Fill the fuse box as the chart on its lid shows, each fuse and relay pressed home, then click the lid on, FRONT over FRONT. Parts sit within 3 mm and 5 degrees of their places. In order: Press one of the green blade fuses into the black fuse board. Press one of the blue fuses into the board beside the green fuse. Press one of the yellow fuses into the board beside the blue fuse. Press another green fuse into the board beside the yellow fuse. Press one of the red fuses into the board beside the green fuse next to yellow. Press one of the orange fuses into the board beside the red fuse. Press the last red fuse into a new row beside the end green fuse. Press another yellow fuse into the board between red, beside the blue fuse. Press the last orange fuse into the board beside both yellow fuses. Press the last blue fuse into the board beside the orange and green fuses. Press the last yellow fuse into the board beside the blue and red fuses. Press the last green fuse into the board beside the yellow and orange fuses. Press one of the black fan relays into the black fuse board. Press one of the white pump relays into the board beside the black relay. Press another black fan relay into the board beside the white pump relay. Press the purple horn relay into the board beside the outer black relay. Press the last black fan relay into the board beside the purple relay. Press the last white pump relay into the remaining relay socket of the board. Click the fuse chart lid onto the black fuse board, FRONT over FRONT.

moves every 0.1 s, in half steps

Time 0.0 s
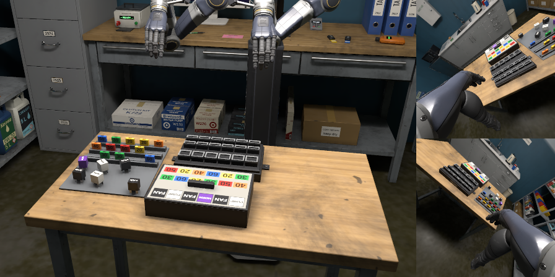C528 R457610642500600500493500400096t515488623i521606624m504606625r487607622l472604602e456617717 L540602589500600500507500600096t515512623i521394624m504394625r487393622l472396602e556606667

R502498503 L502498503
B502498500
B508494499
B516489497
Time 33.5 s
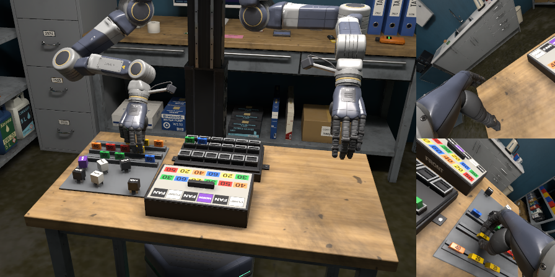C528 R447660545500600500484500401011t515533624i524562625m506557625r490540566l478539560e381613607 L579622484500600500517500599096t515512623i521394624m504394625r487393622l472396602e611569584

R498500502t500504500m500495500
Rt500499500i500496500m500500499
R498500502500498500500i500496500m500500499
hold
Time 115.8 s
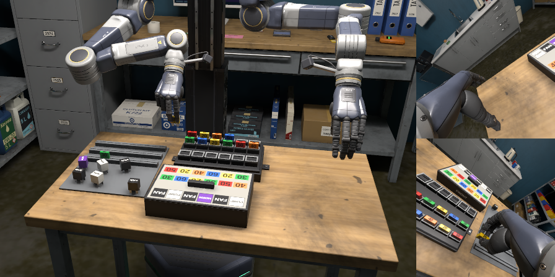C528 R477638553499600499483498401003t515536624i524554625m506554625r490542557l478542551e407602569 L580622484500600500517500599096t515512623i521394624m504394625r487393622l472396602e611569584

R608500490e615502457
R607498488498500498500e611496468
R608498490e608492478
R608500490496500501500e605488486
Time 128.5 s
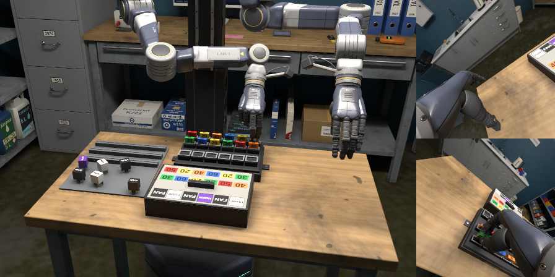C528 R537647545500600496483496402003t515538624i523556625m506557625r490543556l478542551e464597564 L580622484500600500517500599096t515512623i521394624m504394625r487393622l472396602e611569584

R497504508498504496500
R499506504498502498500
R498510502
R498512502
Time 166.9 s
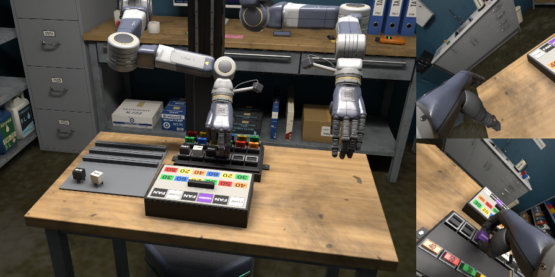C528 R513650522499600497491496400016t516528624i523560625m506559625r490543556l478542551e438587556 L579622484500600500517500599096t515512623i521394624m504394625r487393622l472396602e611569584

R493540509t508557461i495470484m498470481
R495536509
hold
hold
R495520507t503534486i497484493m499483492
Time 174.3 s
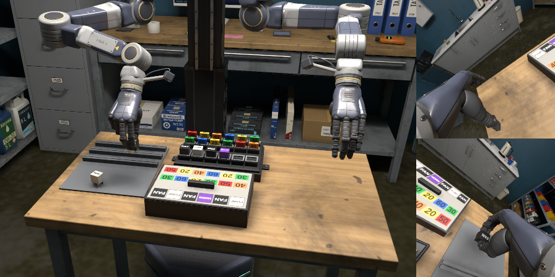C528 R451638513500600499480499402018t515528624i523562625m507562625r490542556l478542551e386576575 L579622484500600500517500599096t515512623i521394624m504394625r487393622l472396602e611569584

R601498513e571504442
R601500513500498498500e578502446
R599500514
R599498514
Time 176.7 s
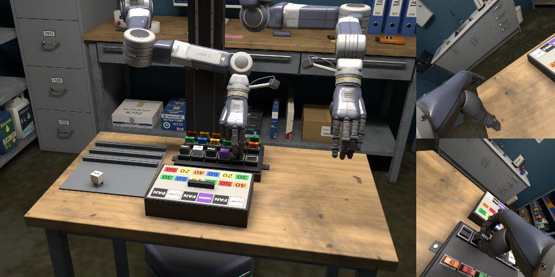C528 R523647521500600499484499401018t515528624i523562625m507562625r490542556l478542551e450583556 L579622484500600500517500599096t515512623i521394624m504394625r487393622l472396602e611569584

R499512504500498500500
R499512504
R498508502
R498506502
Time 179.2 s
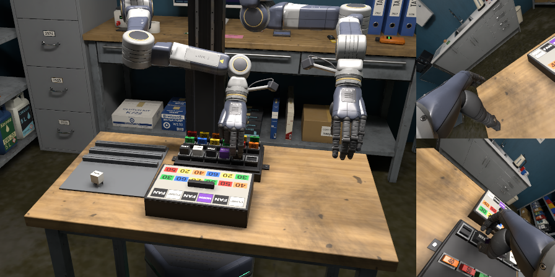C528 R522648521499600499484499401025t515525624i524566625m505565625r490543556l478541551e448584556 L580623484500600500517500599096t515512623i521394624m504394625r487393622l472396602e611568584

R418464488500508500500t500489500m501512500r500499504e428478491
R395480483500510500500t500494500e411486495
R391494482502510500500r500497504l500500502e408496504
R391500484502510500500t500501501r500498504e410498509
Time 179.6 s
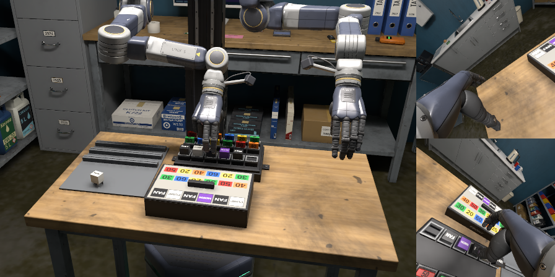C528 R501642517499600499478499403049t515514624i524578625m506578625r490541561l478539556e430581555 L579622484500600500517500599096t515512623i521394624m504394625r487393622l472396602e611569584

R393498484500508500500r500499504l501500502e413494515
R393500484500508500500r500500502e414496521
R393498484500510500500r500500502l500500502e419496527
R391500484500510500500l500500502e419496533
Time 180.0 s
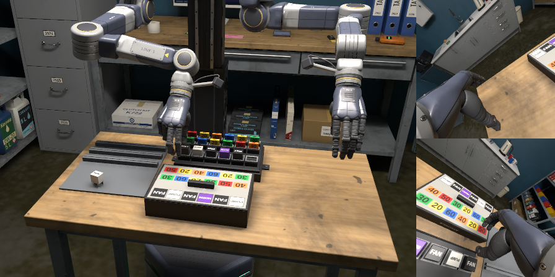C528 R481642514500600500472500404048t515515625i524579625m506578625r490540565l479539558e410579560 L580622484500600500517500599096t515512623i521394624m504394625r487393622l472396602e611569584

R391500484500510500500e424494536
R393500483500508500500
R393498482500508500500
R393498484500510500500e439492544
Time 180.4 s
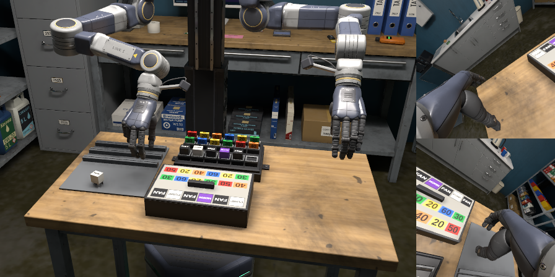C528 R454642509500600500465500406048t515515625i524579625m506578625r490540566l478539559e393579569 L579622484500600500517500599096t515512623i521394624m504394625r487393622l472396602e611569584

R393500484500510500500e447490543
R393506484500510500500e451498545
R397514485500508500500e457504544
R416522487500508500500e470508534
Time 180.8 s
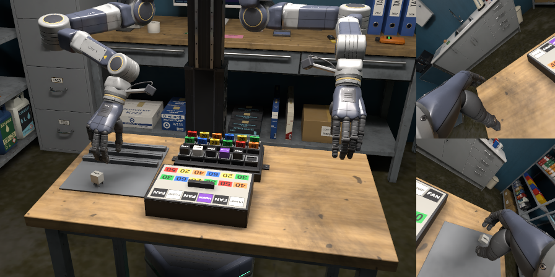C528 R434643505500600500459500409048t515515625i524579625m506578625r490540566l478539559e382578579 L580622484500600500517500599096t515512623i521394624m504394625r487393622l472396602e611569584

R438528492500506500500e483512522
R463526497500504500500
R484520500
R494516501
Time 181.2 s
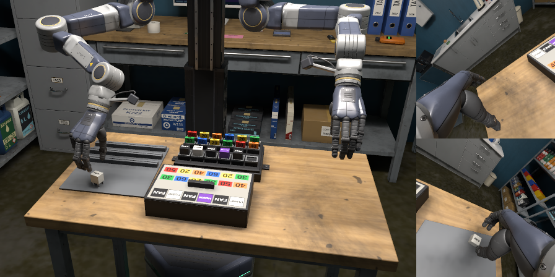C528 R422649503500600500455500411048t515515625i524579625m506578625r490540566l478539559e379580583 L579622484500600500517500599096t515512623i521394624m504394625r487393622l472396602e611569584

R498512502500502500500
R498506502
hold
hold
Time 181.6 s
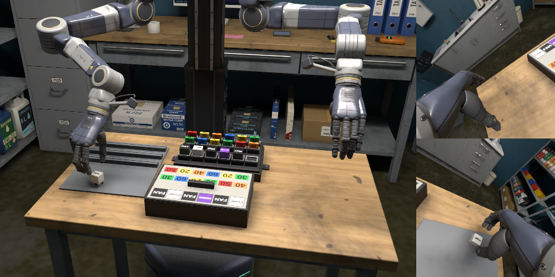C528 R422651503500600500455501411048t515515625i524579625m506578625r490540566l478539559e380581583 L579622484500600500517500599096t515512623i521394624m504394625r487393622l472396602e611569584

hold
R500508502498500500500t500505500i500495500m500495500
R502516502
R502524504t500505500i500495500m500495500
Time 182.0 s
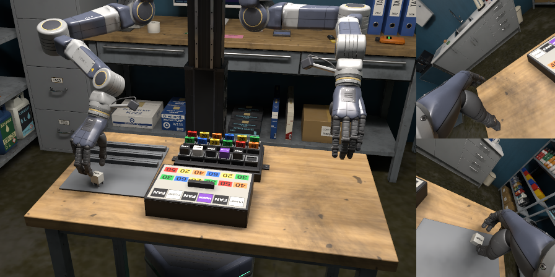C528 R422654503500600500455500411040t515519625i524574625m506574625r490540566l478539559e380583583 L579622484500600500517500599096t515512623i521394624m504394625r487393622l472396602e611569584

R501526504t500505500i500495500m500495500
R498524502t500505500i500495500m500495500e507510495
R500522502t500505500i500495500m500495500e507504493
R500516502t500505500i500495500m500495500e505506495
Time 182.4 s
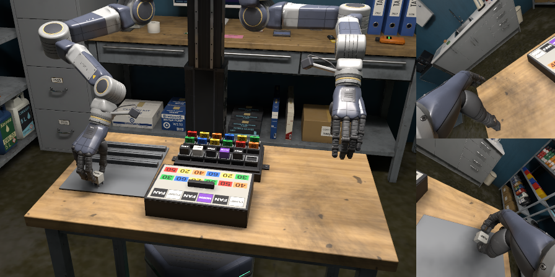C528 R422659503500600500455500411028t515525625i524568625m506568625r490540566l478539559e381585582 L579622484500600500517500599096t515512623i521394624m504394625r487393622l472396602e611569584

R498508502t500505500i500495500m500495500e504508498
R498502502t500506500i500495500m500495500
Rt500506500i500495500m500495500
Rt499502499i500499500m500499500
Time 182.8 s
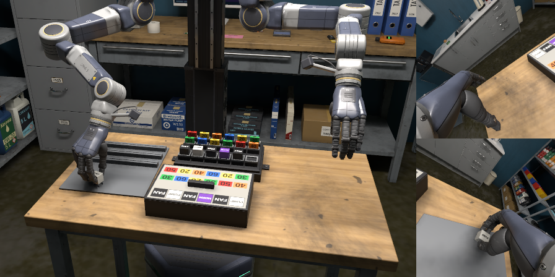C528 R422660503500600500455500411021t516528625i524564626m506564626r490540566l478539559e381586582 L579622484500600500517500599096t515512623i521394624m504394625r487393622l472396602e611569584

Rt500510497i499496499m500496498r500500499l500500499
Rt501519493i498492497m500493496r500500497l501500497
Rt502525491i498489496m500489495
Rt502523492i498489496r500500497
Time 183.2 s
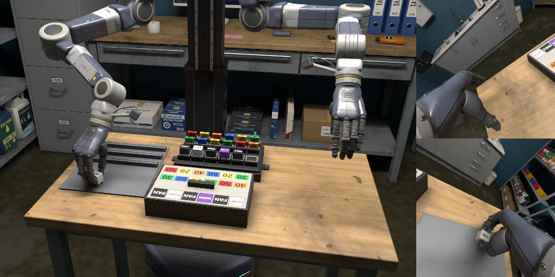C528 R422660503500600500455500411018t515530624i524564625m507564625r490540564l479539557e381586582 L579622484500600500517500599096t515512623i521394624m504394625r487393622l472396602e611569584

R498494502i498488496m499488495r500500497l501500498
R499476504r500500497l500500498
R501454504r500500497l500500498
R508428503500498502500t503523492r500500497l500500498e494460497
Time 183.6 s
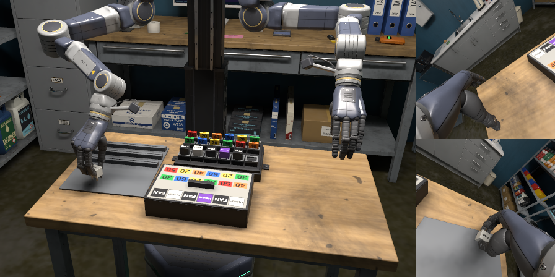C528 R423653503500600500455500411018t515530624i523563625m506563625r490540560l479540554e380584583 L579622484500600500517500599096t515512623i521394624m504394625r487393622l472396602e611569584

R521410505500496502500e499450490
R550422510500494500500r500501497l500501498e510460481
R580448514500492500500e526476466
R599474516500492500500e543492454
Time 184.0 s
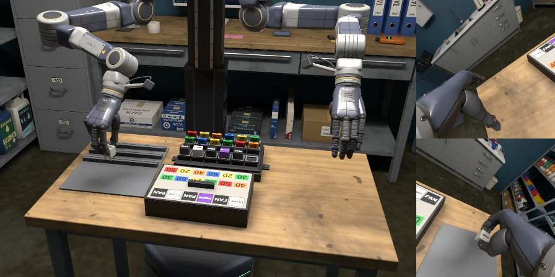C528 R433639505499600499459499409018t515530624i523563625m506563625r490540557l479540552e383575578 L579622484500600500517500599096t515512623i521394624m504394625r487393622l472396602e611569584

R605492517500492500500r499501499l500501499e550502451
R605500519500492500500e558506450
R605500519498492500500e564508451
R605500517498492500500r500502499l500501499e573508452
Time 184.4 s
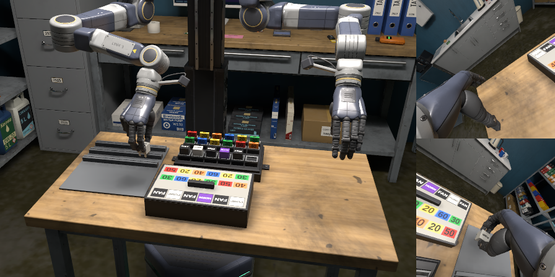C528 R456638508499600499464499407018t515530624i523563625m506563625r490541557l478541551e395576567 L580622484500600500517500599096t515512623i521394624m504394625r487393622l472396602e611569584

R603500517500492500500e573510458
R603498519500492498500e578504462
R603498519500492498500
R603500517500492500500
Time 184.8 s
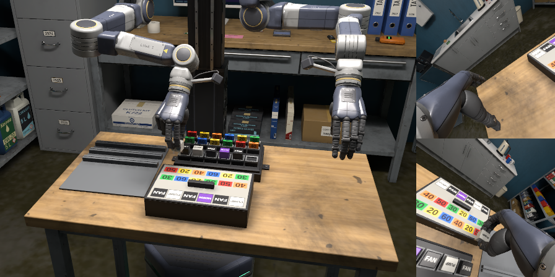C528 R483638512500600499471499404018t515530624i523563625m506563625r490543556l478542551e412577559 L580622484500600500517500599096t515512623i521394624m504394625r487393622l472396602e611569584

R605500517498492500500e590508476
R605500519498492500500e592502482
R603498519500492500500e593502488
R603498519500492498500e594502494
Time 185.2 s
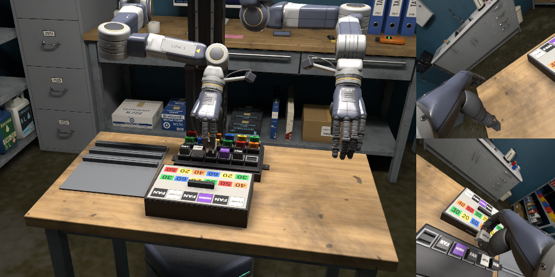C528 R506639515499600499476498403018t515530624i523563625m506563625r490543556l478542551e432578555 L580623484500600500517500599096t515512623i521394624m504394625r487393622l472396602e611568584

R603498517498492498500e597504502
R603500517498492500500e594500508
R597506516500492500500e593504514
R574518513500494498500e575514517
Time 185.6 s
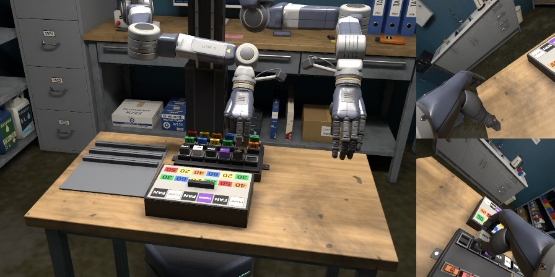C528 R528640518499600498482498402018t516530624i523563625m506563625r490543556l478542551e453579556 L580622484500600500517500599096t515512623i521394624m504394625r487393622l472396602e611569584

R550528510498496498500t501522492e550516516
R521528507
R504520503
R498514502
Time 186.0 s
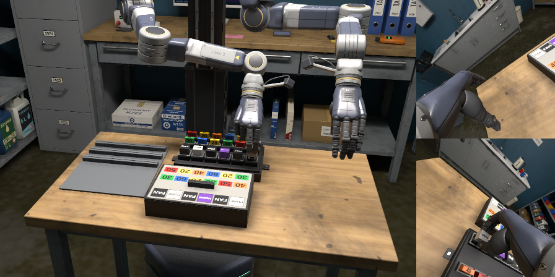C528 R533646519499600497483497401018t515530624i523563625m506563625r490543556l478542551e460582558 L579622484500600500517500599096t515512623i521394624m504394625r487393622l472396602e611569584

R498510502
R498504502
hold
hold
hold
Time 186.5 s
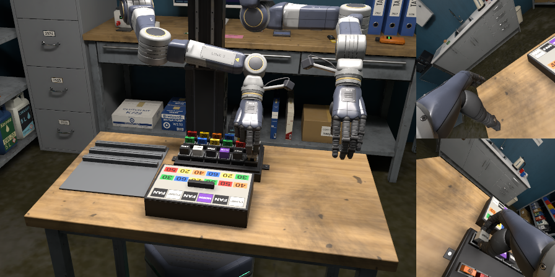C528 R533647519499600497483497401018t515530624i523563625m506563625r490543556l478542551e460583559 L580622484500600500517500599096t515512623i521394624m504394625r487393622l472396602e611569584

hold
hold
hold
R496498502
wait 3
R499500506
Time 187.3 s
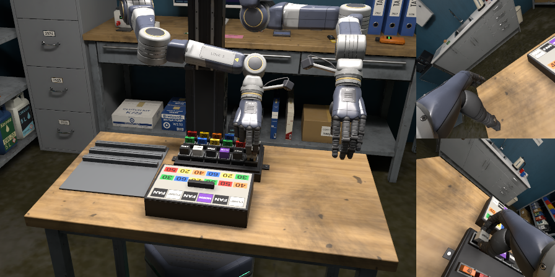C528 R533647519500600497483497401018t515530624i523563625m506563625r490543556l478542551e460583559 L580622484500600500517500599096t515512623i521394624m504394625r487393622l472396602e611569584

R499502506502498500500
R499506506
R497510504
R496510502
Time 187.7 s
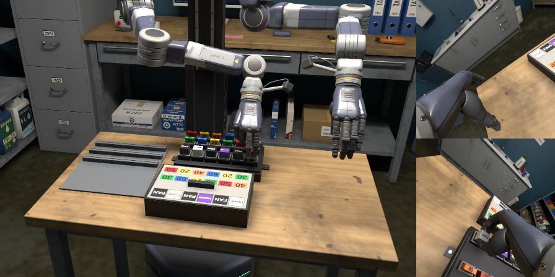C528 R533648520500600498484498401018t515530624i523563625m506563625r490543556l478542551e460584559 L580622484500600500517500599096t515512623i521394624m504394625r487393622l472396602e611569584

R498508502
hold
hold
hold
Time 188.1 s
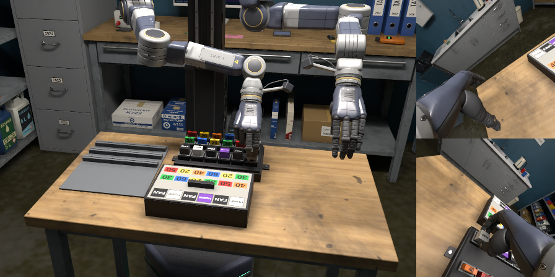C528 R533649520500600498484498401018t515530624i523563625m506563625r490543556l478542551e460584559 L580622484500600500517500599096t515512623i521394624m504394625r487393622l472396602e611569584

R497506504t503536484i498482493m499482491r500500501l501499501
Rt507552467i496472487m499473484
R497510504t509555462i496470485m498471483
R497516504m499471483r500500499
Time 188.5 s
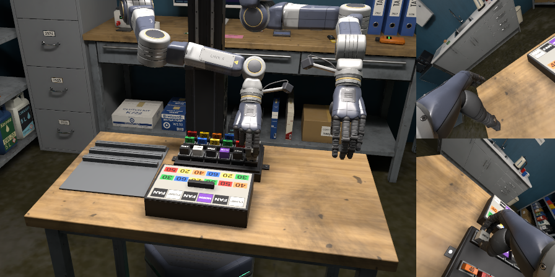C528 R533650520500600498484498401017t515531624i524563625m506563624r490543557l479541552e460584559 L579622484500600500517500599096t515512623i521394624m504394625r487393622l472396602e611569584

R495522507
R493528507l500501499
R491536509
R491540509t510554460
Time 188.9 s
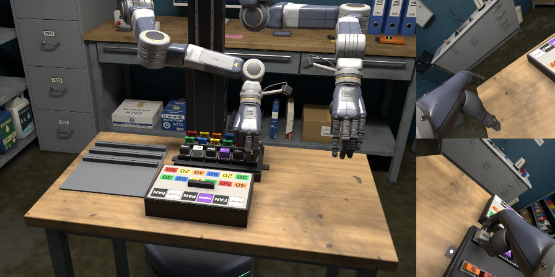C528 R533651520500600497484497401016t515532624i523563625m506563624r490543556l478542551e460586559 L580622484500600500517500599096t515512623i521394624m504394625r487393622l472396602e611569584

R491536509e504510503
hold
hold
hold
R493522507t504532486i498483494m500484493 Lt500492501i500508501m500508500r500508500l500506503
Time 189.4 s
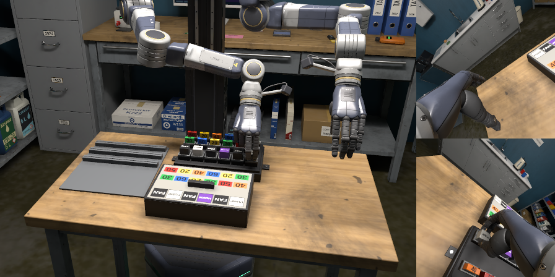C528 R533651520501600496485496401016t516531623i523563625m506563624r490543556l478542551e460585559 L579622484500600500517500599096t515512623i521394624m504394625r487393622l472396602e611569583

R495512507t500501500i500500501m500499500 Lt500489501i500512501m500512500r500512500l500509505
R497504504t500499500i500501500m500501500 Lt500488501i500513501m500512500r500512500
R499496504t500498500i499503500m499502500 Lt500488500i500511500m500512500r500512500l501506503
R499476504t500498499i500503499m499503500 Lt500488500i500511500m500512500r500512500l501509503
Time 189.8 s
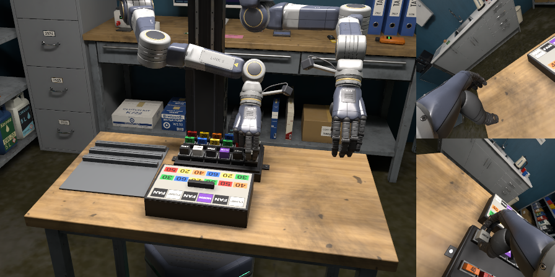C528 R533651520500600498484498401021t516529624i524565626m506565625r490543556l478542551e460585559 L580623483500600500517500599078t515500624i521408626m504406625r488406622l472404607e611569583

R499452504t500492500i500508500m500508500r500499502l500499501 Lt500488500i500511500m500512500r500512500l501510502
R493426505t499488500i500512500m500513500r500497503l501497503e493460491 Lt500488500i500511500m500512500r500512500l500511501
R482412504t499490501i500508500m500509500r500498506l500499504 L494498503t500489500i500510500m500511500r500510500l500512500
R450430504t500495501m500504501r500499504l500499503 L480502503t501486498i500507499m500504499r500505500l500507500
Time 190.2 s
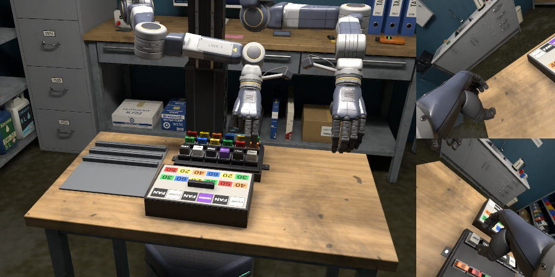C528 R531637520500600498484498401043t515518623i523576625m506577625r490540559l478540553e457578557 L579622484500600500517500599045t515484624i521423626m504423625r488423622l473419609e611568584

R416460509t500499501r500500503l500499506e419480482 L462504503t500501500i500503500m500502500r500503500l500502500
R396482509r500500502e403490486 L436508502t500494499i500506499m500503499l500502500
R391494512r500500502e402498494 L413510501500500498500t502475493i500516497m500510498
R393498512r500500502e402502503 L400512503t500494500i500503500m500501500r500501500
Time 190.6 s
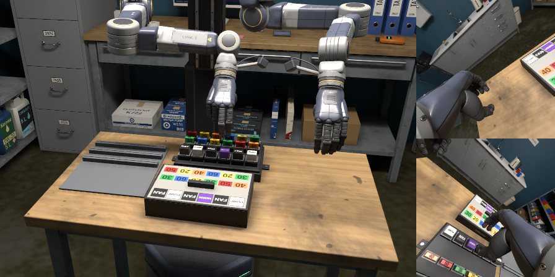C528 R514631522500600498484498401045t515517624i523576625m506577626r490540563l478539559e436575554 L569624484500600500517500599034t515477624i521430625m504427625r488425622l473423609e609567579

R395500512502500502500r500500502e398496509 L396512503t499508502i500494501m500498501
R395502514r500500502e399496517 L393514502
R395498512r500500502e401500527 L393514502
R395498512502502500500e398500535 L393512502500502500500t500503500
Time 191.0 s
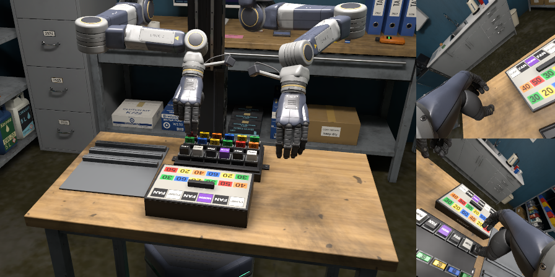C528 R488631524499600499484499401044t515517624i523576625m506577626r490540565l478539559e414575558 L544627484500600500517500598037t515479625i521427625m504427625r488426622l473424609e602566567

R395502512e401498543 L394514504
R395500512e402494551 L392514504
R395498512e405492561 L393512502
R395498512e412490568 L393514502
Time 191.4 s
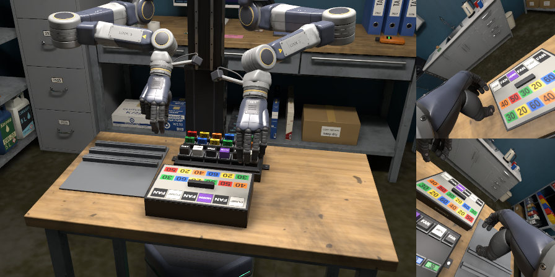C528 R465631526500600499483499401044t515517624i523576625m506577626r490540566l478539559e392574569 L520631484500600500518500598038t515480624i521427625m504427625r488426622l473424609e591567554

R397498511e413492578 L395514501
R397500513e420490585 L406522504
R399498511 L422528504
R412498509 L448536503
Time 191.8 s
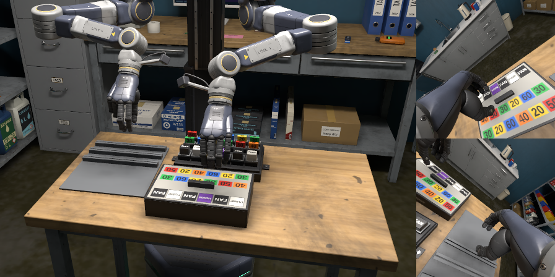C528 R442631528500600500483499401044t515517624i523576625m506577626r490540566l478539559e375571588 L499636484500600500518500598038t515480624i521427625m504427625r488426622l473424609e576571544

R433498509 L472538502
R456500506502500500500 L488530502498502500500
R474500503e491492521 L498520500
R486498502 L502514502
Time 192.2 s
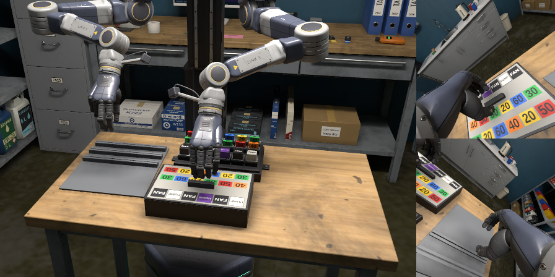C528 R431631529500600500483500401044t515517624i523576625m506577626r490540566l478539559e369571598 L495642484500600500519500598038t515480624i521427625m504427625r488426622l473424609e572575542

R490498503 L500512502
R494498503 L500506502
hold
hold
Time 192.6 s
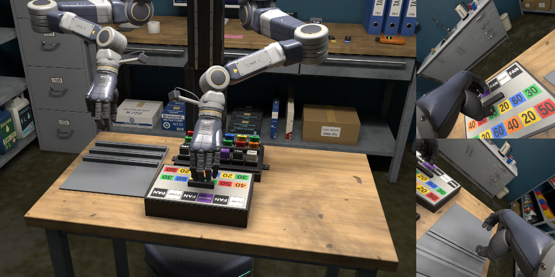C528 R429631529500600500483500401044t515517624i523576625m506577626r490540566l478539559e368570600 L495644484500600500519500598038t515480624i521427625m504427625r488426622l473424609e572576542

hold
hold
hold
R504500501 L502498502
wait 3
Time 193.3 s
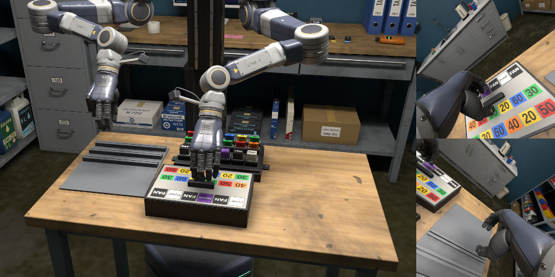C528 R430631529500600501483500401044t515517624i523576625m506577626r490540566l478539559e369570599 L495644484500600500519500598038t515480624i521427625m504427625r488426622l473424609e572576542

L502508502t500495500i500505500m500505500r500505500l500505500
L504516501e496504499
L504524501t500495500i500505500m500505500r500505500l500505500
L502526502t500495500i500505500m500505500r500505500l500505500
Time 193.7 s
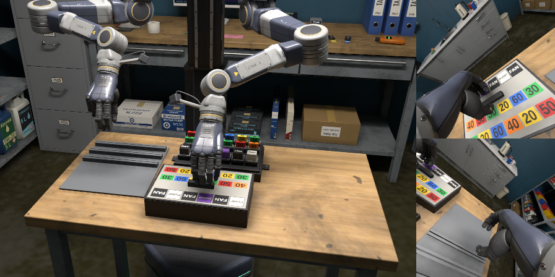C528 R430631529500600501483500401044t515517624i523576625m506577626r490540566l478539559e369570599 L496646483500600500519500598029t515475624i521431625m504431625r488431622l473428609e572577542

L501524504t500496500i500505500m500505500r500505500l500505500
L500520502t500496500i500505500m500505500r500505500l500505500
L500514502t500496500i500505500m500505500r500505500l500505500
L502508504t500496500i500505500m500505500r500505500l500505500
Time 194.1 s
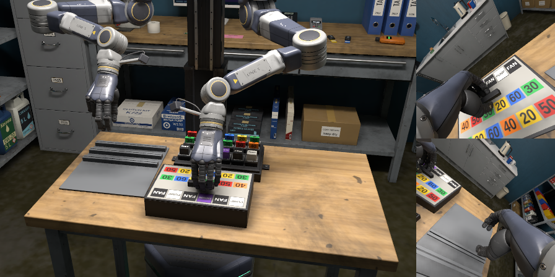C528 R430631529500600501483500401044t515517624i523576625m506577626r490540566l478539559e369570599 L496652484500600500519500598017t515470624i521438625m504438625r488437622l472435609e571580542

L502502502t500495500i500505500m500505500r500505500l500505500
Lt500495500i500501500m499500500r500505500l500505500
Lt500497500i500499500m500499500r500505500l500505500
Lt501492498i500504499m500502499r500502499l500505500
